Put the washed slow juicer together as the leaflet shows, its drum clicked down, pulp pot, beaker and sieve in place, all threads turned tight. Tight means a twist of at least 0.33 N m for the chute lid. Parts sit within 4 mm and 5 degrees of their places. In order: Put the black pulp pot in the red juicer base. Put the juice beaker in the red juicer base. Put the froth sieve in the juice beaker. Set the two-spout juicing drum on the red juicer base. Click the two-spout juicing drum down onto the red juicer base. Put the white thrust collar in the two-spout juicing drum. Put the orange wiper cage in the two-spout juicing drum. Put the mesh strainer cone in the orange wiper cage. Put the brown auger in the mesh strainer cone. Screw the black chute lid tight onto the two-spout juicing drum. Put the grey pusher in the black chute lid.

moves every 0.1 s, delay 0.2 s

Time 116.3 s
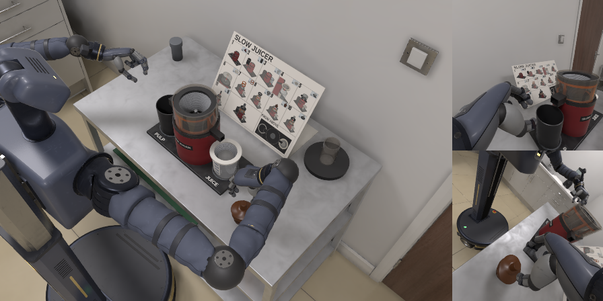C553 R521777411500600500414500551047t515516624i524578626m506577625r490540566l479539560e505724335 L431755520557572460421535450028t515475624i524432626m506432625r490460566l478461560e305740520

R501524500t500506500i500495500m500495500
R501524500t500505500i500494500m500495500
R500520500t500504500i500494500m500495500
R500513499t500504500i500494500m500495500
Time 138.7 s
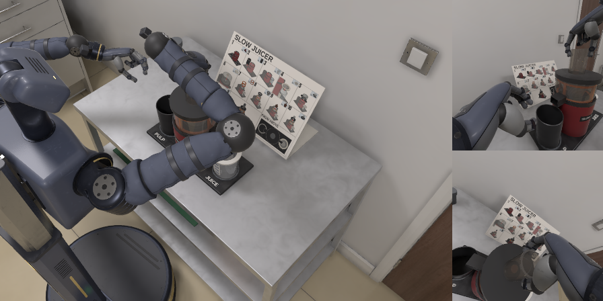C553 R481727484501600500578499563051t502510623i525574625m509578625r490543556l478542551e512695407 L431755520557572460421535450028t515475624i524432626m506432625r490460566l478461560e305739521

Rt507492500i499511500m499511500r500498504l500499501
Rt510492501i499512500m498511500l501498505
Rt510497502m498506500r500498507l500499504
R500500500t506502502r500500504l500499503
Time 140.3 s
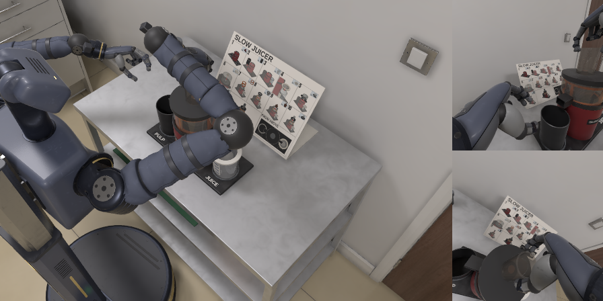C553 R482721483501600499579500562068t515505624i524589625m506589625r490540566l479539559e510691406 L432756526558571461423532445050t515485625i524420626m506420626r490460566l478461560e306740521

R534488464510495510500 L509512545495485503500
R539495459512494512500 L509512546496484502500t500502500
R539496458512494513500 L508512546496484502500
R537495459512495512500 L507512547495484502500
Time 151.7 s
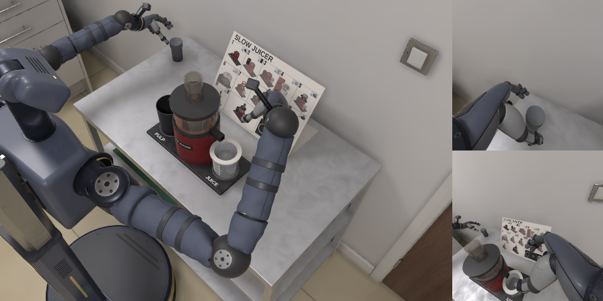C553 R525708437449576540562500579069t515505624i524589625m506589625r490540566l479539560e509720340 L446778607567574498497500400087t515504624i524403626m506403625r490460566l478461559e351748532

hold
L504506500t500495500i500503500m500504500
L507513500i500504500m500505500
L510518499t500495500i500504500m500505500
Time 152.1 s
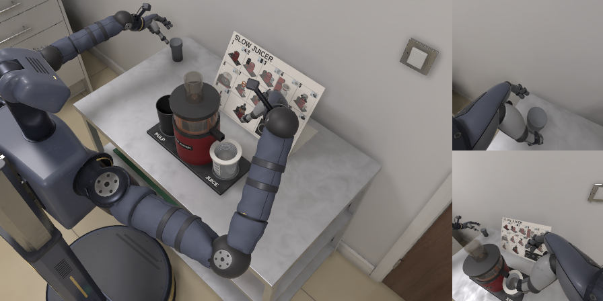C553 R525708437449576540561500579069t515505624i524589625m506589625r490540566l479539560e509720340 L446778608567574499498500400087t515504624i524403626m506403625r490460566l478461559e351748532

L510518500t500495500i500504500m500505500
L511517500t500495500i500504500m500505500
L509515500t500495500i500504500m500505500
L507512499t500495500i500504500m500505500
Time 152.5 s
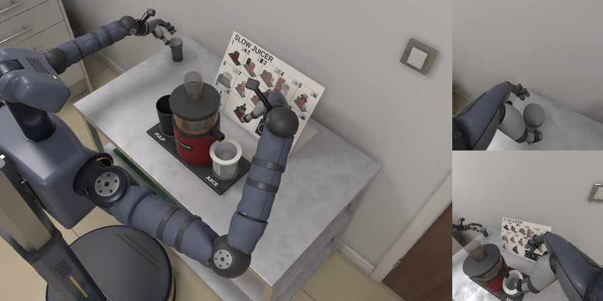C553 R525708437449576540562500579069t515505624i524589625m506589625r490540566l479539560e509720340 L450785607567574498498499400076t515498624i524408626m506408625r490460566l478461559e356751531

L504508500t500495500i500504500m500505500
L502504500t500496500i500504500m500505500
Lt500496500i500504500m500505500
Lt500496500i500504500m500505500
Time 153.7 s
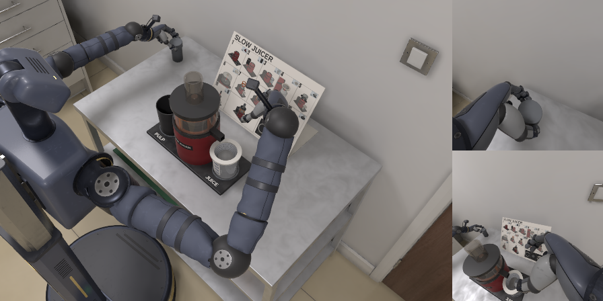C553 R525708437449576540561500579069t515505624i524589625m506589625r490540566l479539560e509720340 L453791607567574499498500400053t515489624i524423626m506420626r490460566l478461559e360753530

Lt501481498i499505499m500508498r500500497
L500498500t501483498i499507499l501500497
L500489500t501483498i499510499m500509498r500500497l501500498
L500478498r500500497l500500498
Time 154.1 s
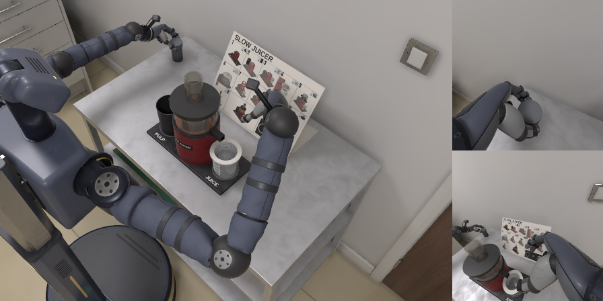C553 R525708437449576540561500579069t515505624i524589625m506589625r490540566l479539560e509720340 L453791607567574499498500400050t515487624i523423625m506422625r490460564l479460558e360753530

L502467490500501500500l500500498e488487505
L504460481500503500500r500500497l500500498
L506459471500506500500
L507462465500507500500r500499497l500499498
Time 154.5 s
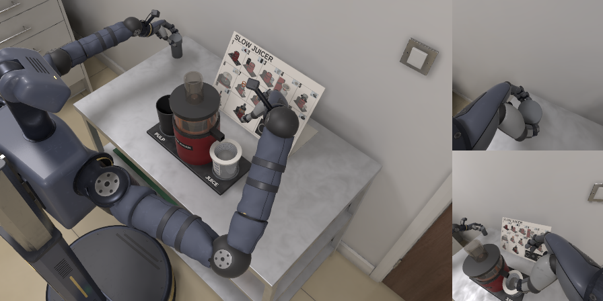C553 R525708437449576540561500579069t515505624i524589625m506589625r490540566l479539560e509720340 L453784607567574499498500400049t515487624i523424626m506422625r490460561l479460555e358750531

L508463462500507500500
L509463461500507500500
L509463461500507500500m500508498r500499498l500499498e494487503
L509463462499507500500e497486503
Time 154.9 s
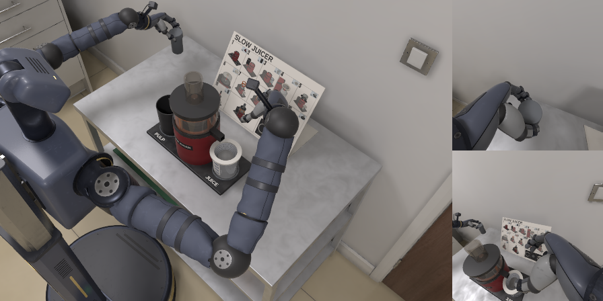C553 R525708437449576540561500579069t515505624i524589625m506589625r490540566l479539560e509720340 L457765591566574493489500401049t515487624i523424626m506422625r490459558l478460553e352745533

L509463462499508500500e500486503
L509463461499508500500i500509498r500498499e503485503
L509463461500507500500
L509463461500507500500
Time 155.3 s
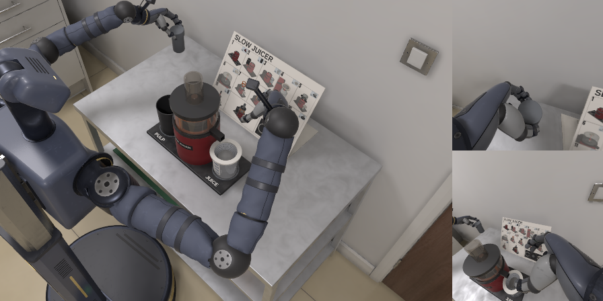C553 R525708437449576540561500579069t515505624i524589625m506589625r490540566l479539560e509720340 L461749575565574486479500402049t515487624i523424626m506422625r490458556l478459551e350740534

L509463462500507500500
L509463462500507500500
L509463461499507500500
L508463462499507500500
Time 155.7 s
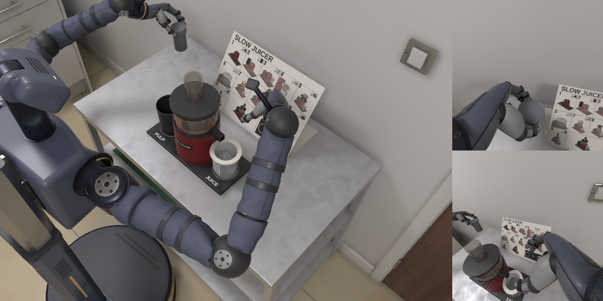C553 R525708437449576540561500579069t515505624i524589625m506589625r490540566l479539560e509720340 L464733558564574480470500405049t515487624i524424625m507422625r490457556l478459551e353734535

L508463462500507500500
Re501500500 L509463462500507500500e517477498
L509463462500507500500e517476497
L509463461500507500500e520475495
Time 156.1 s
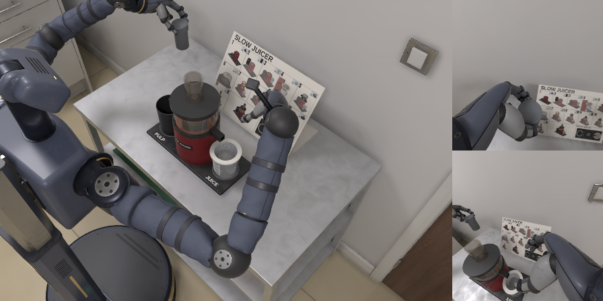C553 R525708437449576540561500579069t515505624i524589625m506589625r490540566l479539560e509720340 L468717541561574473460500408049t515487624i524425625m507422625r490457556l478459551e360726535

L509465460500507500500
L509468459500507500500
R500499500 L510474455500508500500
L511480452500508500500
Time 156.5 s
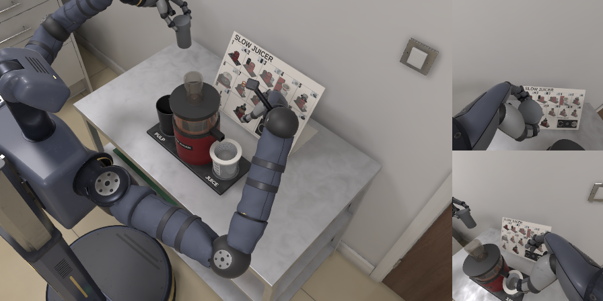C553 R525708437449576540561500579069t515505624i524589625m506589625r490540566l479539560e509720340 L472702523558574467451500413049t515487624i524425625m507422625r490457556l478459551e369716533

L511488450500507499500
L511494449499507499500
L511498452499506500500
L510501457500505500500e519491489
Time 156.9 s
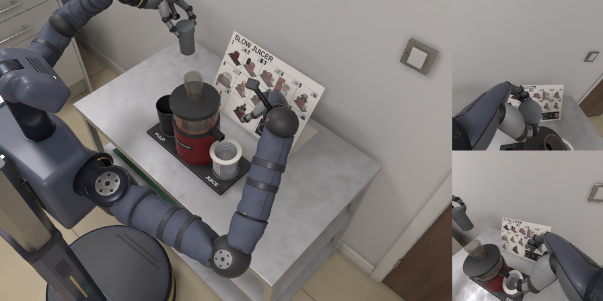C553 R525708437449576540561500579069t515505624i524589625m506589625r490540566l479539560e509720340 L477693502554574461441500419049t515487624i524425625m507422625r490457556l478459551e379709528

L507507470500504500500
L503512484500503500500
L500509496
L499503500
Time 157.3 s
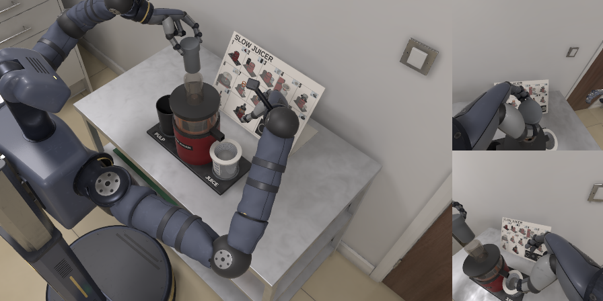C553 R525708437449576540561500579069t515505624i524589625m506589625r490540566l479539560e509720340 L481694484551574457435500424049t515487624i524425625m507422625r490457556l478459551e386706524

hold
hold
L501505500500500502500
L502511500499500503500
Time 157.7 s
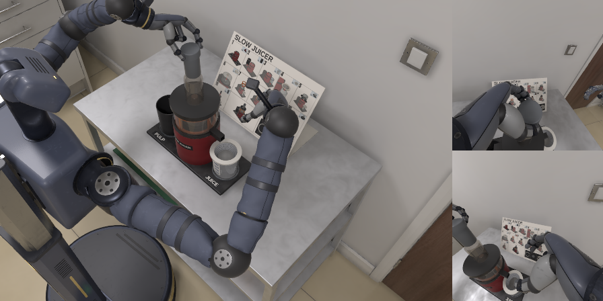C553 R525708437449576540561500579069t515505624i524589625m506589625r490540566l479539560e509720340 L481696483551574456434500425049t515487624i524425625m507422625r490457556l478459551e387708525

L501513500t502482498
L500513500500500501500
L499516500
L499521500
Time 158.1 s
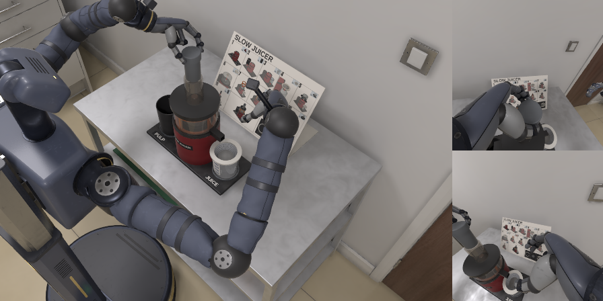C553 R525708437449576540561500579069t515505624i524589625m506589625r490540566l479539560e509720340 L482700483549575455434498425049t515487624i524425625m507422625r490457556l478459551e387709525

L500524500
L500525500
L500523500
L500520500
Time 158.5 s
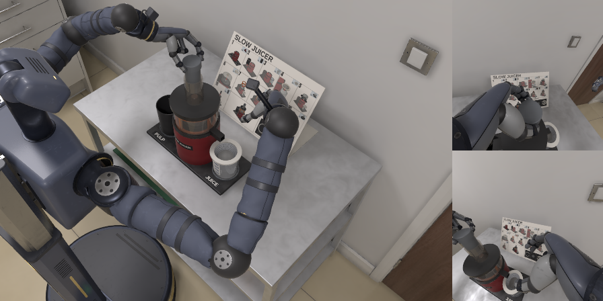C553 R525708437449576540561500579069t515505624i524589625m506589625r490540566l479539560e509720340 L482709483548576456435498424049t515487625i524424625m507422625r490457556l478459551e386715526

L499515500
L499510500
L500505500
hold
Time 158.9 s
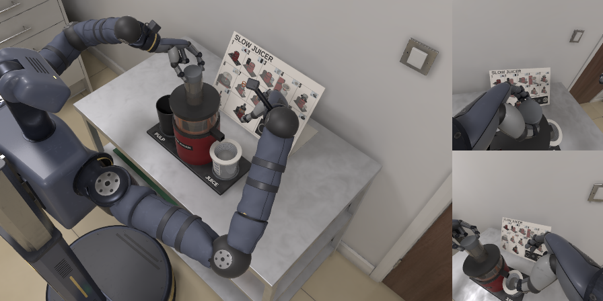C553 R525708437449576540561500579069t515505624i524589625m506589625r490540566l479539560e509720340 L482718483548575456435498424049t515487625i524424625m507422625r490457556l478459551e385721527

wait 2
Lt501491499i499504499m500504499
Lt500501500i500501500m500501500
L500499499t500502500i500499500m500499500
Lt500503500i500497500m500497500
Lt500503500i500496500m500496500
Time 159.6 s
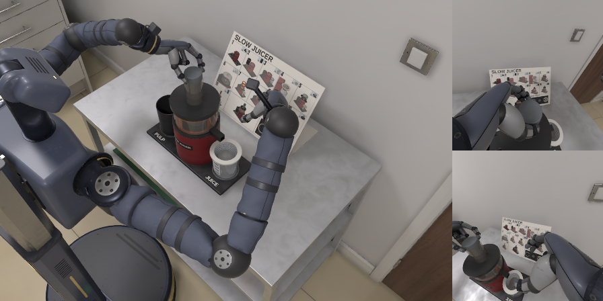C553 R525708437449576540561500579069t515505624i524589625m506589625r490540566l479539560e509720340 L482719483548576456435498424049t516487625i524424625m507422625r490457556l478459551e385722527

Lt500507500i500490500m500492500r500501502l500501501
Lt500504500r500504503l501503503
L499500501r500501505l501502505
L499499501t500502500i499496500m499496500r500501504e497495501
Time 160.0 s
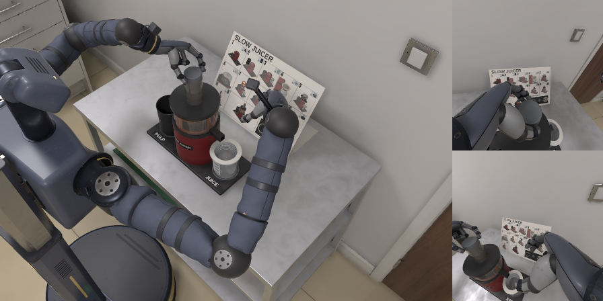C553 R525708437449576540561500579069t515505624i524589625m506589625r490540566l479539560e509720340 L482719483548576456434498424059t515492625i524419625m507417625r490457556l478459551e385721527

L496491504t500511500i499489500m499489500r500500507e495492502
L492482507t500518498i499484499m500481500l500499503
L485474509t500515498i500487499l500500504
L478472509i500492499m500491500l500500503
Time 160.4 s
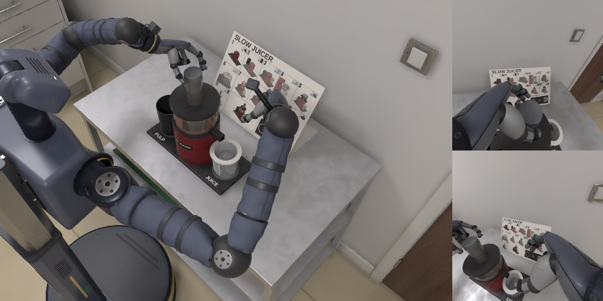C553 R525708437449576540562500579069t515505624i524589625m506589625r490540566l479539560e509720340 L481717483548576456434497424073t515497625i524409626m506409625r490459562l479461556e384720528

L470477504
L463487497
L459493493
L458496492
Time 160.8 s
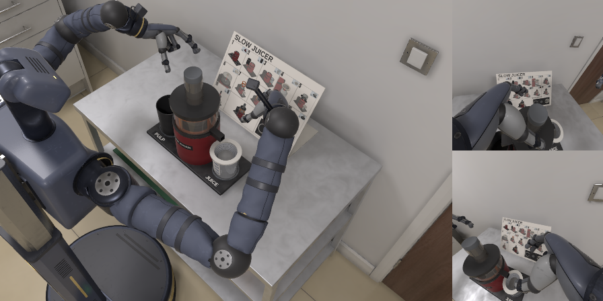C553 R525708437449576540561500579069t515505624i524589625m506589625r490540566l479539560e509720340 L472707486549575456435498424096t515512623i524394624m506393625r490460566l478461559e378715530

L459497491
L462497491
L470498493
L479498495
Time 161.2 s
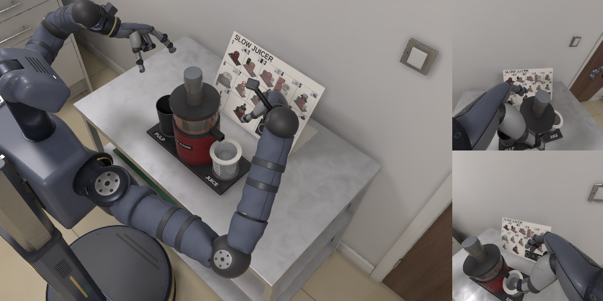C553 R525708437449576540561500579069t515505624i524589625m506589625r490540566l479539560e509720340 L454704483549575456435498424096t515512623i524395624m506393625r490460566l478461559e368714533

L489499498
L497500499
hold
hold
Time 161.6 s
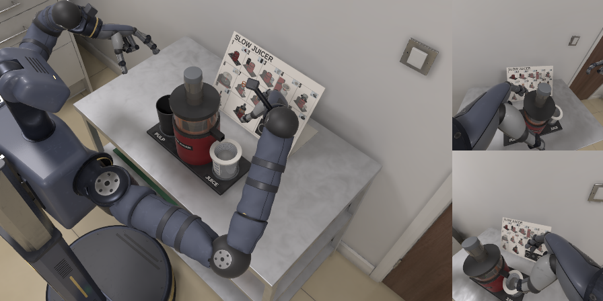C553 R525708437449576540561500579069t515505624i524589625m506589625r490540566l479539560e509720340 L444703481549575456435498424096t515512623i524395624m506393625r490460566l478461559e362714534

hold
hold
hold
hold
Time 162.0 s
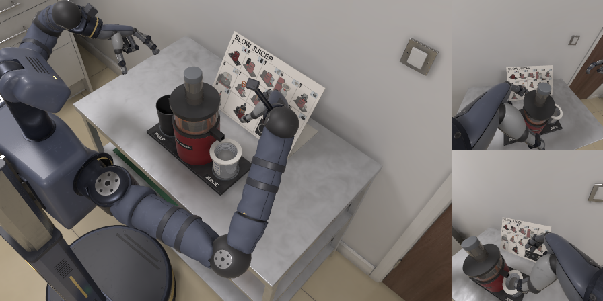C553 R525708437449576540561500579069t515505624i524589625m506589625r490540566l479539560e509720340 L445704481548576456435498424096t515512623i524395624m506393625r490460566l478461559e362714534

hold
hold
hold
hold
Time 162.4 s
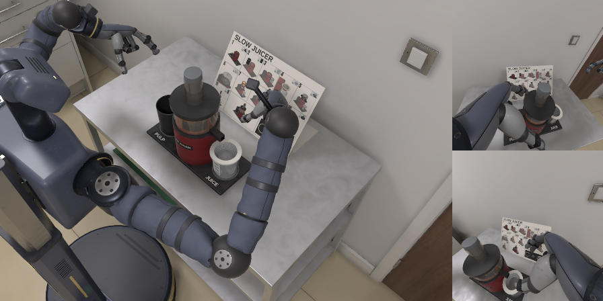C553 R525708437449576540561500579069t515505624i524589625m506589625r490540566l479539560e509720340 L445704481548576456435498424096t515512623i524395624m506393625r490460566l478461559e362714534

hold
